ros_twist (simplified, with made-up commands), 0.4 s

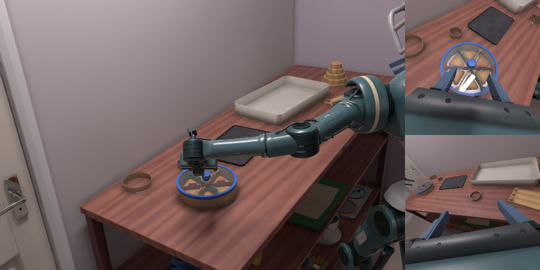R 444 -132 269, 32 83 -45, 91 -40 -9, 110. L 85 734 146, 70 -19 -69, -27 -96 -1, 70. Base. Camera -1124 879 864, 89 -11 -44, -16 -98 -7

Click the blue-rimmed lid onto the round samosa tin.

finished: true
